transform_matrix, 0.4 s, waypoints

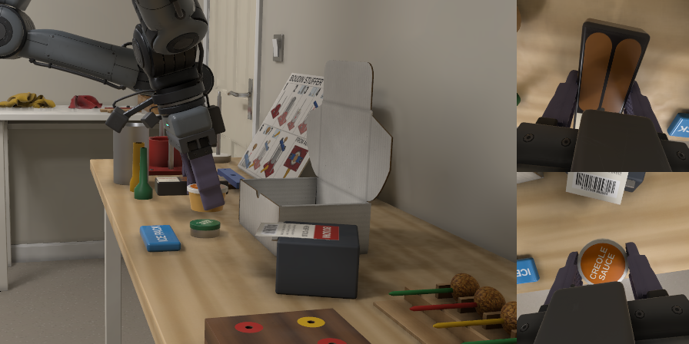R 240 -243 988, 29 0 -96, 0 -100 0, 54. L 305 186 916, 0 0 -100, -5 -100 0, 56. Base. Camera 29 -1175 1186, 29 94 -17, 96 -29 3
right matrix: 0.957 0.003 0.289 0.240 0.003 -1.000 0.001 -0.243 0.289 0.000 -0.957 0.988; gripper: 0.054
left matrix: 0.999 -0.054 0.000 0.305 -0.054 -0.999 -0.002 0.186 0.000 0.002 -1.000 0.916; gripper: 0.056
base: 0.000 0.000 0.000

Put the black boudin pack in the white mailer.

right matrix: 0.957 0.003 0.289 0.240 0.003 -1.000 0.000 -0.243 0.289 0.001 -0.957 0.988; gripper: 0.053
left matrix: 0.924 -0.381 0.000 0.324 -0.381 -0.924 -0.001 0.156 0.001 0.001 -1.000 0.973; gripper: 0.053
